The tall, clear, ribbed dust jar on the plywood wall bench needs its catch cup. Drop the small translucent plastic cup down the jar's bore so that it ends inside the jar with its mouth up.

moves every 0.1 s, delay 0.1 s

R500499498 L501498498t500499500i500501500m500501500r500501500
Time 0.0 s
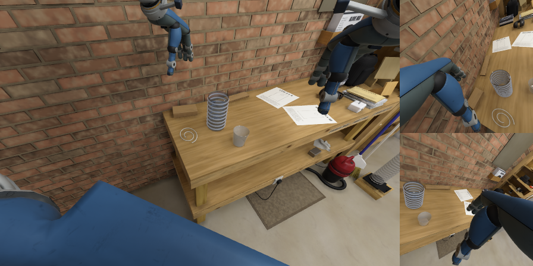C544 R596562363500600500537500593154t526483696i537667699m507668700r478668694e620451236 L476566436500600500463500407154t526517696i537333698m507332700r478331694e426448315

R500499498 L507498495t500491502i500509501m500509500r500509500
L517499491500501500500t500488501i500513501m500512500r500512500
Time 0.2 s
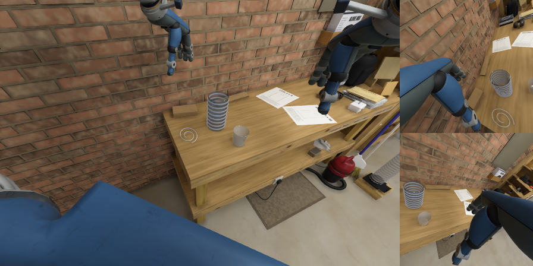C544 R595562363500600500537500593154t526483696i537667699m507668700r478668694e620451236 L476566436500600500463500407154t527516697i537335699m507333700r478333694e426448315

L534500485500502500500t500486501i500513500m500512500r500512500
L550503478500503500500t500495500i500505500m500505500r500505500
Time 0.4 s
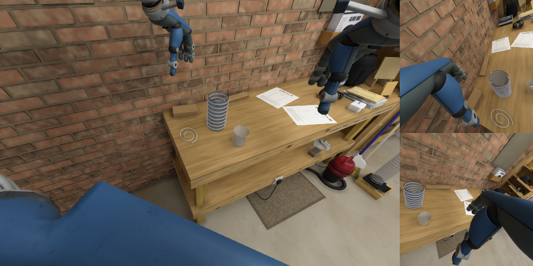C544 R595562363500600500537500593154t526483696i537667699m507668700r478668694e621451236 L479566434500600500462500407136t527506698i537345700m507343700r478342694e428448315

L562506473500504499500t500496500i500503500m500505500r500505500
L568511471500504499500i500502500m500501500r500504500
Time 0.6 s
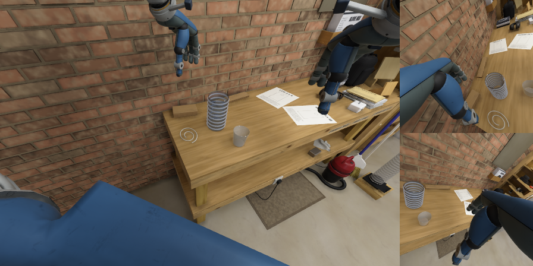C544 R596562363500600500537500593154t526483696i537667699m507668700r478668694e620451236 L489567430500600500460500408129t527502698i537349700m507347699r478346694e435447313

L569515471499505499500t500491501i500506501m500502500
L567520471499506499500t500497500i500502500
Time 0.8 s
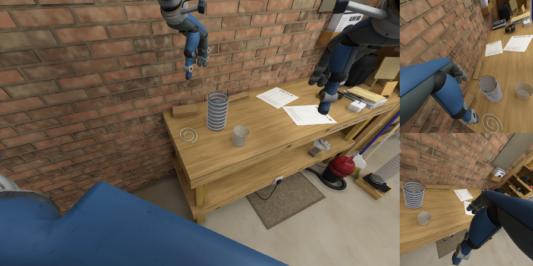C544 R595563363500600500537500593154t526483696i537667699m507668700r478668694e620451236 L497568427501600500459500409125t527500698i537351700m507348699r478349694e437447313

L566524472499506498500t500501500i500499500m500502500
L563527472499507497500m500502500
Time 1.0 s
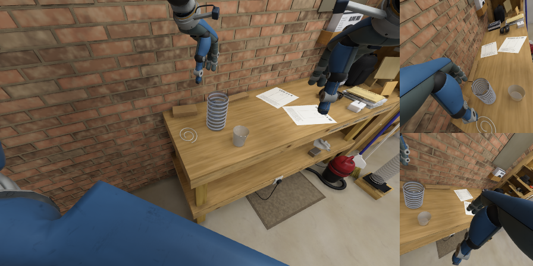C544 R595563363500600500537500593154t526483696i537667699m507668700r478668694e620451236 L508572423501600499456499410120t527497698i537353700m507348699r478349694e444447313

L561532473499507497500i500498500
L559536474499507497500
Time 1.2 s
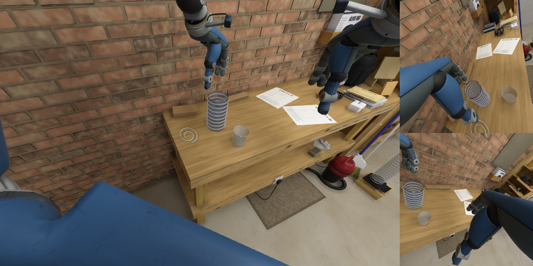C544 R595563363500600500537500593154t526483696i537667699m507668700r478668694e620451236 L520578418502600498452499412123t527499698i537351700m507350699r478349694e453449314

L557541476499506497500
L554546477499506497500
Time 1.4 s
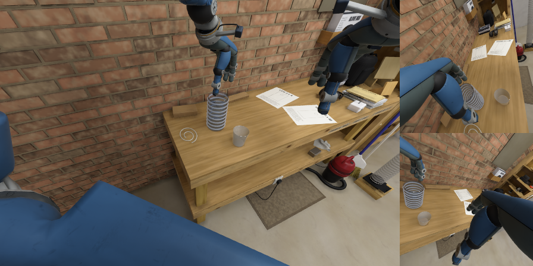C544 R595563363500600500537500593154t526483696i537667699m507668700r478668694e620451236 L529584414502600497449499414123t527500698i537350700m507350700r478349694e458452316

L550551478499506497500
L545555480500506497500
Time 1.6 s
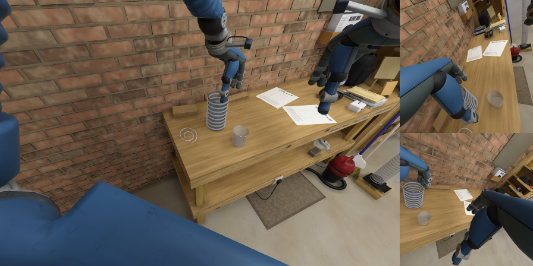C544 R595563363500600500537500593154t526483696i537667699m507668700r478668694e620451236 L536590412503600497447499415123t527500698i537350700m507350700r478349694e461454317

L540559482500506497500
L534562484500505497500
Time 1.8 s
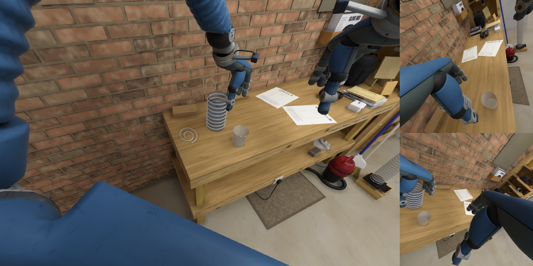C544 R595563363500600500537500593154t526483696i537667699m507668700r478668694e619451236 L545601408504600496444499417123t527500698i537350700m507350700r478349694e469461322

L529565487500504498500
L523565489500503498500
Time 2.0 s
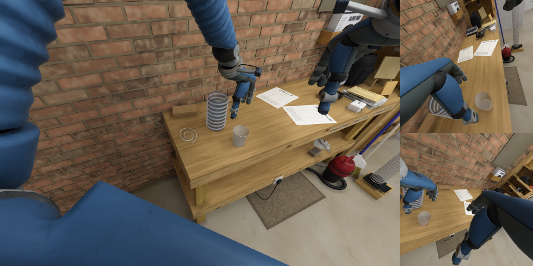C544 R595563363500600500537500593154t526483696i537667699m507668700r478668694e619451236 L550611406504600496441499419123t527500698i537350700m507350700r478349694e474466326

L517560492
L511552494
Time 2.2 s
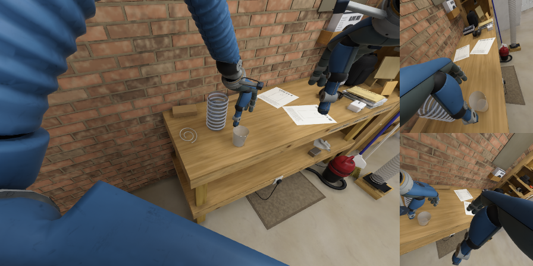C544 R595563363500600500537500593154t526483696i537667699m507668700r478668694e619451236 L553619405504600495440499420123t527500698i537350700m507350700r478349694e476470328

R498498499 L505539496
L501527498
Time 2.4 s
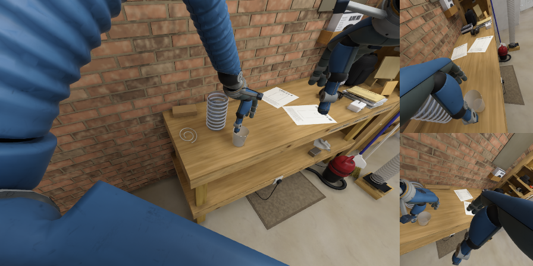C544 R595563363500600500537500593154t526483696i537667699m507668700r478668694e619451236 L555628404505600495440499420123t527500698i537350700m507350700r478349694e480475331

L499515499
hold
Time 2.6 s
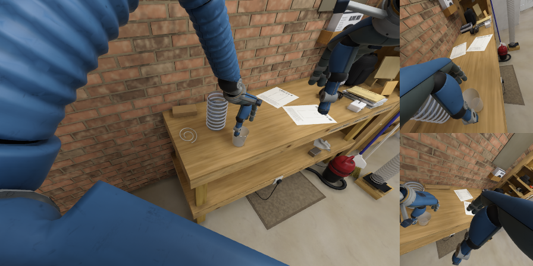C544 R595563363500600500537500593154t526483696i537667699m507668700r478668694e619451236 L555633403505600495440499420123t527500698i537350700m507350700r478349694e482480333

hold
hold
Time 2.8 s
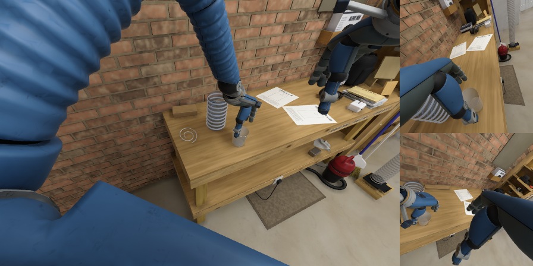C544 R595562363500600500537500593154t526483696i537667699m507668700r478668694e619451236 L555633403505600495440500420123t527500698i537350700m507350700r478349694e483480334

hold
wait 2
L497497499
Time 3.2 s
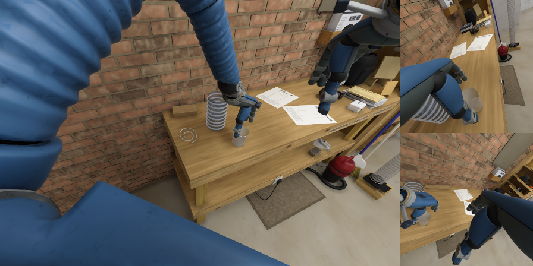C544 R595563363500600500537500593154t526483696i537667699m507668700r478668694e619451236 L555633403505600496440500420123t527500698i537350700m507350700r478349694e483480334

L497496499
hold
hold
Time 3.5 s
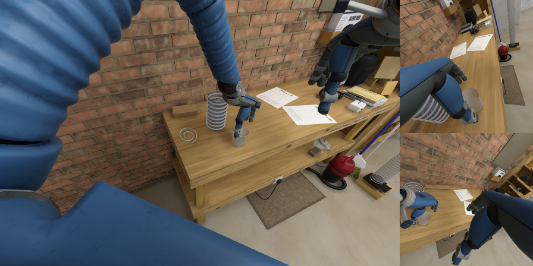C544 R595563363500600500537500593154t526483696i537667699m507668700r478668694e619451236 L555633403505600496440500420123t527500698i537350700m507350700r478349694e482480333

hold
hold
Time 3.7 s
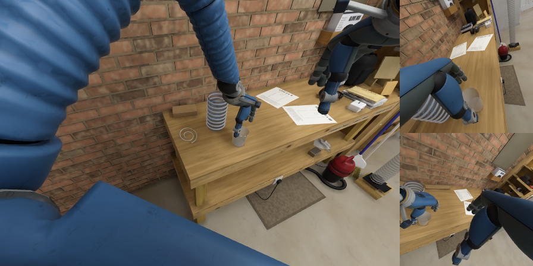C544 R595563363500600500537500593154t526483696i537667699m507668700r478668694e620451236 L555633403505600496440500420123t527500698i537350700m507350700r478349694e483480333

L499510501t500497500i500503500m500504500r500504500
L500522502t500498500i500501500m500501500
L499532502t500490501i500506501m500503500
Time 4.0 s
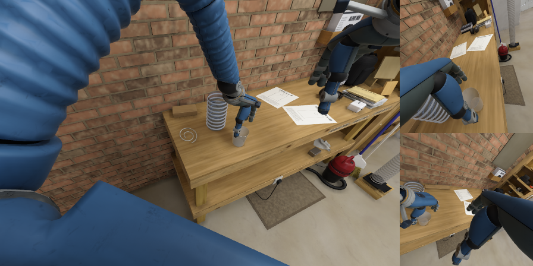C544 R595563363500600500537500593154t526483696i537667699m507668700r478668694e619451236 L555633404505600496440500420122t527499698i537351700m507351699r478350694e483480334

L500533502t500499500i500501500m500501500
L499526501t500491500i500505500m500504500
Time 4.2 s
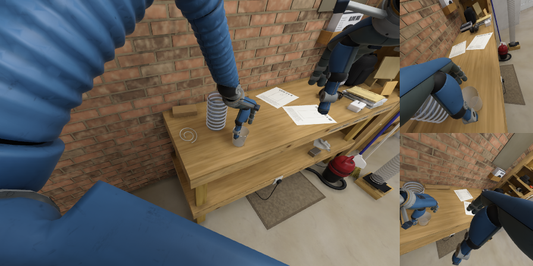C544 R595563363500600500537500593154t526483696i537667699m507668700r478668694e619451236 L555640404505600495440499420114t527493699i537355700m507353700r478353694e484486337

L499517499t500503499i500500499m500501500
L499508499t500497500i500501500m500502500
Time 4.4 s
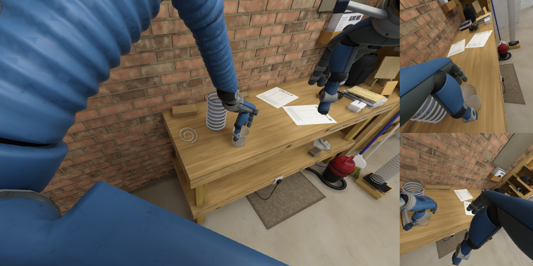C544 R595563363500600500537500593154t526483696i537667699m507668700r478668694e619451236 L555644404505600495440499420112t527493699i537355700m507354700r478353694e485488338

Lt500505500i500498500m500499500
hold
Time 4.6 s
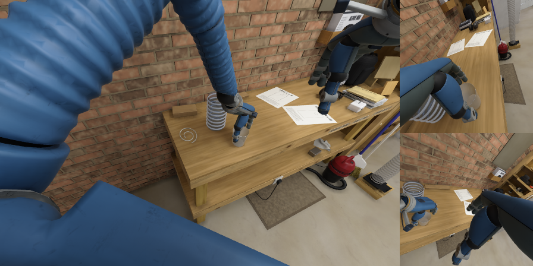C544 R595563363500600500537500593154t526483696i537667699m507668700r478668694e619451236 L555646404505600495440499420111t527492698i537356700m507355700r478353694e485489338

hold
hold
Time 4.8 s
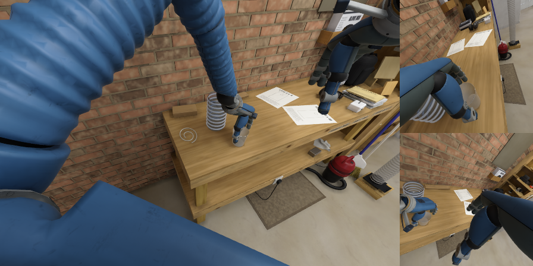C544 R595562363500600500537500593154t526483696i537667699m507668700r478668694e619451236 L555646404505600496440500420115t527495699i537355700m507354700r478353694e486489338

hold
Lt500494500i500507500m500508500r500508500
Lt500491500i500511500m500512500r500512500
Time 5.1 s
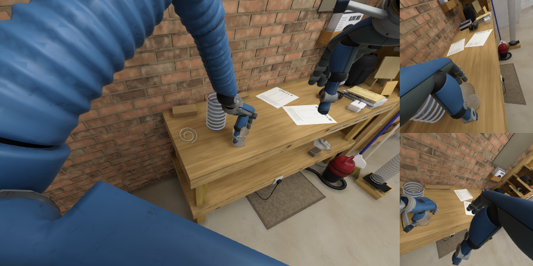C544 R595563363500600500537500593154t526483696i537667699m507668700r478668694e619451236 L555646404505600496440500420115t527495699i537355700m507355700r478353694e486489338

Lt500491500i500511500m500512500r500512500
Lt500491500i500511500m500512500r500512500
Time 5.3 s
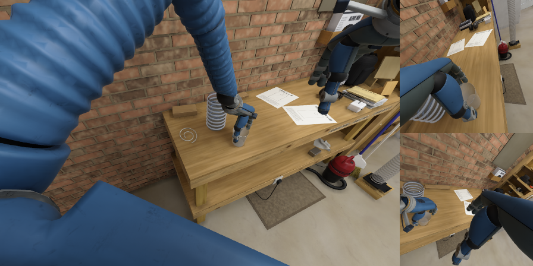C544 R595563363500600500537500593154t526483696i537667699m507668700r478668694e619451236 L555646404505600496440500420099t527489699i537364700m507364700r478363694e486489338

Lt500492500i500511500m500512500r500512500
Lt500492500i500511500m500510500r500510500
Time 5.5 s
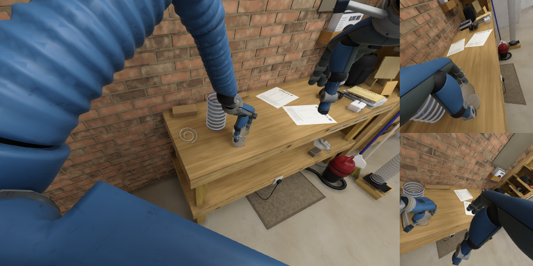C544 R595563363500600500537500593154t526483696i537667699m507668700r478668694e619451236 L555646404505600496440500420087t527483699i537371700m507371700r478370694e486489338

Lt500491500i500505500r500505500
Lt500501500i500500499m499500500r500505500
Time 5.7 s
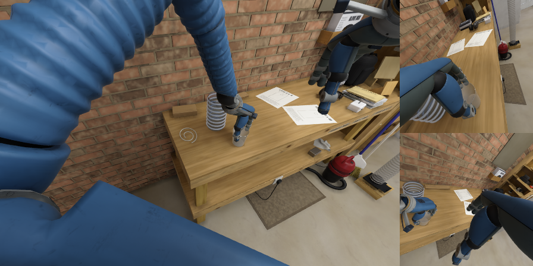C544 R595563363500600500537500593154t526483696i537667699m507668700r478668694e619451236 L555646404505600496440500420078t527480699i537376700m507377700r478377694e486489338

Lt500498499i500501499m500500499
Lt500495499i500504499m500501499
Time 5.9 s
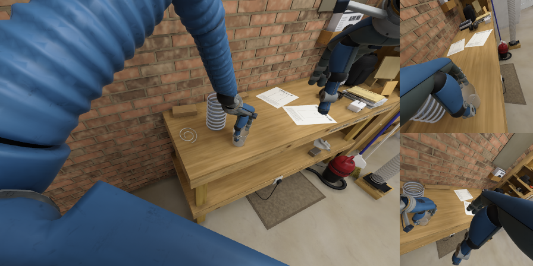C544 R595563363500600500537500593154t526483696i537667699m507668700r478668694e619451236 L555646404505600496440500420079t527481698i537376699m507376700r478380694e486489338

L498493499t500493499i500504500
L498483499t500491500i500506500m500505500r500502500
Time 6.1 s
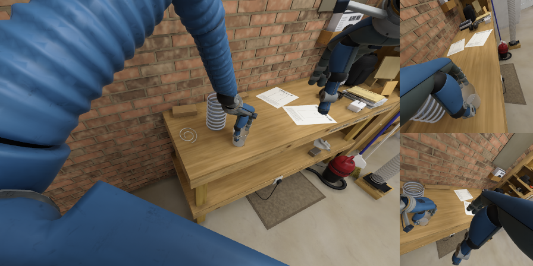C544 R595563363500600500537500593154t526483696i537667699m507668700r478668694e619451236 L555646404505600496440500420077t527480698i537376699m507376699r478381694e486489338

L498466500i500507500r500503500
L498450500m500505500r500503500
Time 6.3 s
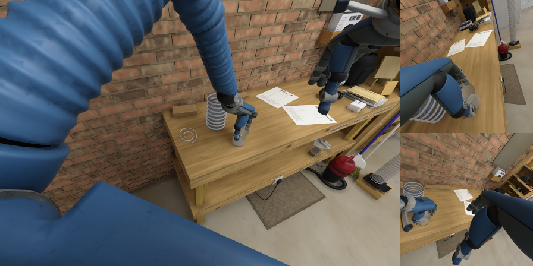C544 R595563363500600500537500593154t526483696i537667699m507668700r478668694e619451236 L555644404506600496440500420076t527479698i537377700m507377700r478382694e485488338

L497437501500499500500t500491499
L496428502500498500500
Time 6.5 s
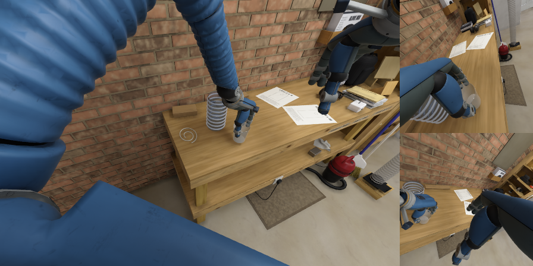C544 R595563363500600500537500593154t526483696i537667699m507668700r478668694e619451236 L555636404506600496440500420075t527480698i537378700m507378700r478384694e484484336

L495423505499496500500
L492422507499495500500
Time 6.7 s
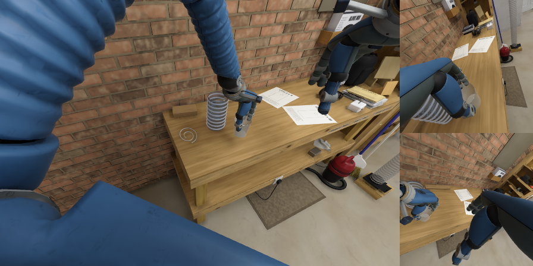C544 R595562363500600500537500593154t526483696i537667699m507668700r478668694e620451236 L555622405506600497442501419075t526479698i537378700m507378700r478384694e480473329

L489423511499495500500
L485424516499495500500
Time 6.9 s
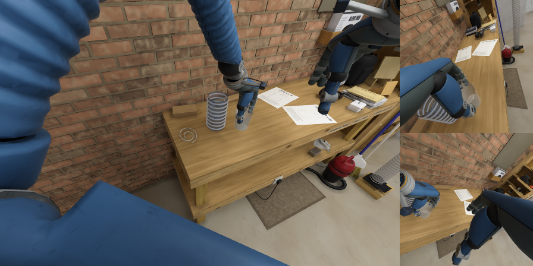C544 R595562363500600500537500593154t526483696i537667699m507668700r478668694e620451236 L554613406506600497444501417075t526479698i537378700m507378700r478384694e479470327

L479429524499494500500
L472435532499494500500
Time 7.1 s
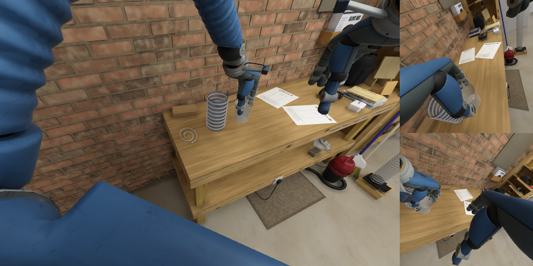C544 R595563363500600500537500593154t526483696i537667699m507668700r478668694e620451236 L552602409506600497446501416075t526479698i537378700m507378700r478384694e476464322

L465447541499494501500
L459459549500494500500
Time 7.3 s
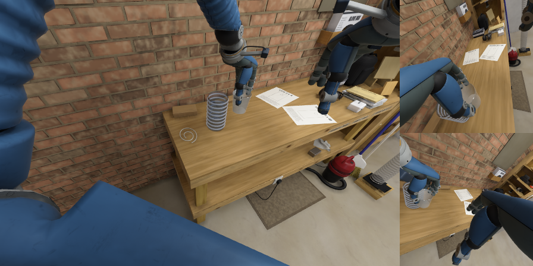C544 R595563363500600500537500593154t526483696i537667699m507668700r478668694e620451236 L548592414506600497449500414075t526479698i537378700m507378700r478384694e472460320

L455473554500495500500
L454486555501495500500
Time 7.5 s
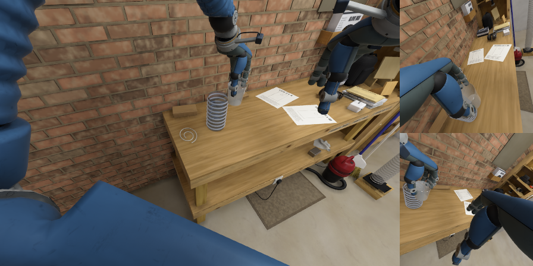C544 R595563363500600500537500593154t526483696i537667699m507668700r478668694e620451236 L540585424506600496452499412075t526479698i537378700m507378700r478384694e465459323

L456495552
L462501544501497500500
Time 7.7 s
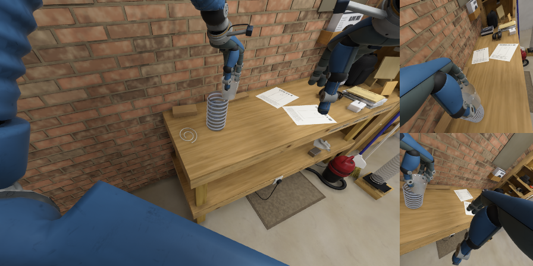C544 R595563363500600500537500593154t526483696i537667699m507668700r478668694e620451236 L535584431506600496454499411075t526479698i537378700m507378700r478384694e463460325

L470502533
L479502522
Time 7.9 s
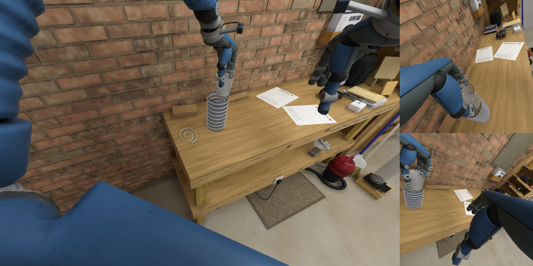C544 R595563363500600500537500593154t526483696i537667699m507668700r478668694e620451236 L529584438506600496455499411075t526479698i537378700m507378700r478384694e459463329

L488501512
hold
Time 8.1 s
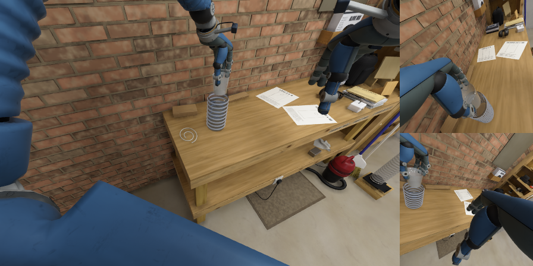C544 R595562363500600500537500593154t526483696i537667699m507668700r478668694e620451235 L526585441506600496455499411075t526479698i537378700m507378700r478384694e456464332

L498499501
hold
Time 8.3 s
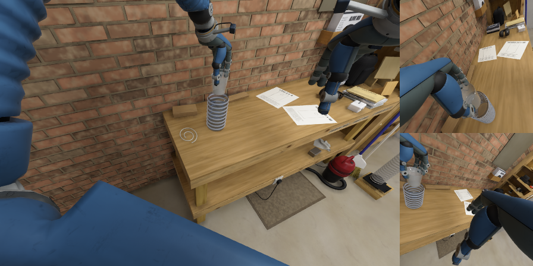C544 R595562363500600500537500593154t526483696i537667699m507668700r478668694e620451235 L525585442506600496455499410075t526479698i537378700m507378700r478384694e455465333

hold
hold
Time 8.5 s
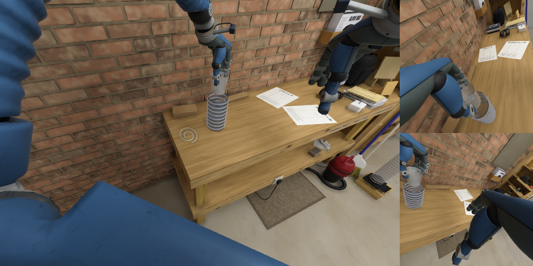C544 R595562363500600500537500593154t526483696i537667699m507668700r478668694e620451236 L525585443506600497456500410075t526479698i537378700m507378700r478384694e455465333

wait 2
L500498497
L501498497t502491500m500504499
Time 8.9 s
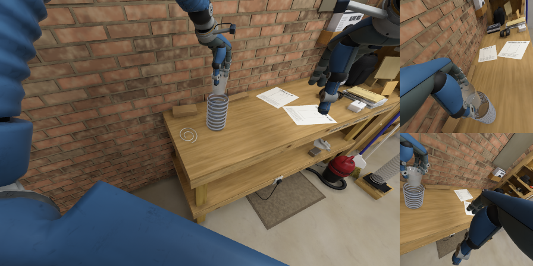C544 R595562363500600500537500593154t526483696i537667699m507668700r478668694e620451236 L525585443506600497456500410075t526479698i537378700m507378700r478384694e455465333

hold
hold
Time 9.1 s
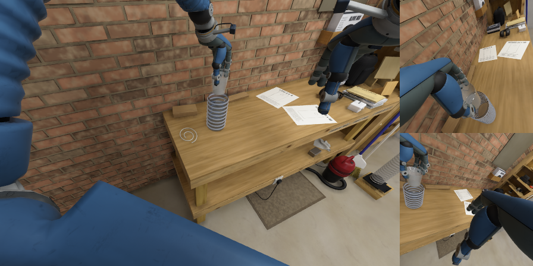C544 R595562363500600500537500593154t526483696i537667699m507668700r478668694e620451236 L525585442506600497456500410075t527479698i537378700m507379700r478384694e455465333

hold
hold
L499506499
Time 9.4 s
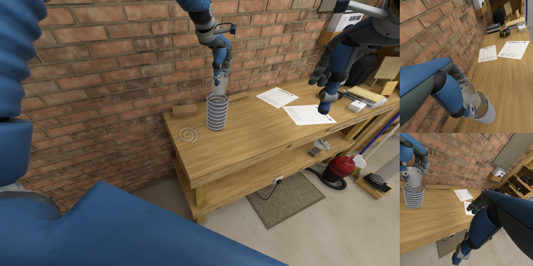C544 R595562363500600500537500593154t526483696i537667699m507668700r478668694e620451236 L525585442506600497456500410075t528479698i537378700m507379700r478384694e456465333

L499513499
L499522499t499491499
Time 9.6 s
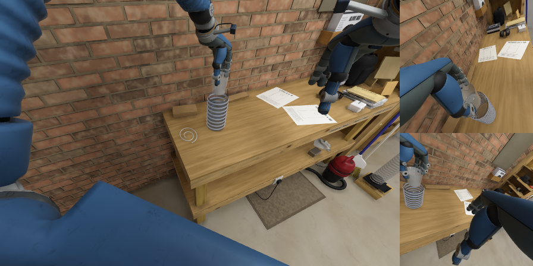C544 R595562363500600500537500593154t526483696i537667699m507668700r478668694e620451236 L525585442506600497456500410075t528479698i537378700m507379700r478384694e456465333

L499528499
L499530499
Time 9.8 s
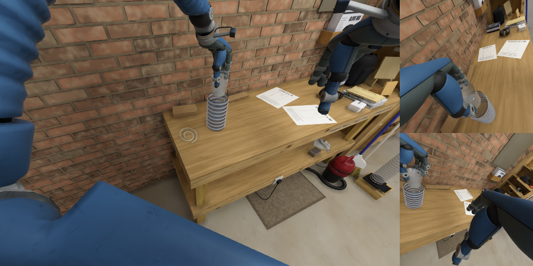C544 R595562363500600500537500593154t526483696i537667699m507668700r478668694e620451236 L525588442506600497456500410075t527479698i537378700m507379700r478384694e456466334

L499532498
L499529499
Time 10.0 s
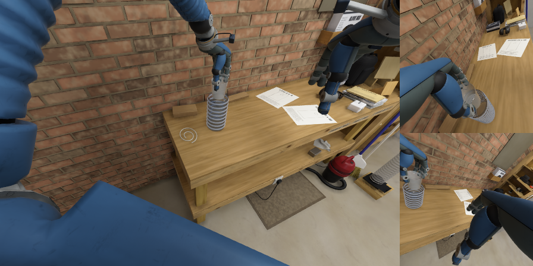C544 R595562363500600500537500593154t526483696i537667699m507668700r478668694e620451236 L525593442506600497456499410075t527479698i537378700m507379700r478384694e457468336

L499524499
L499517499
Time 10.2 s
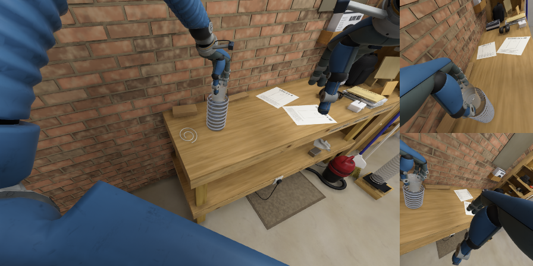C544 R595563363500600500537500593154t526483696i537667699m507668700r478668694e620451235 L525598442506600497456500410075t527479698i537378700m507379700r478384694e457470337

L499511498
hold
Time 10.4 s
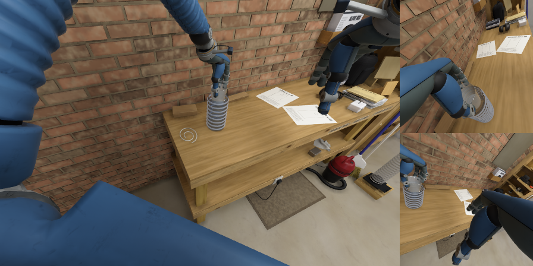C544 R595562363500600500537500593154t526483696i537667699m507668700r478668694e620451235 L525603442506600497456500410075t527479698i537378700m507379700r478384694e458472339

hold
hold
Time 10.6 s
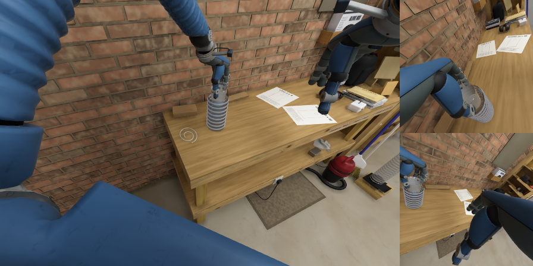C544 R595562363500600500537500593154t526483696i537667699m507668700r478668694e620451235 L525604442506600497456500410075t527479698i537378700m507379700r478384694e458473339

hold
L500497499t500494500i500504500m500503500
L500494499t500498500i500501500m500501500
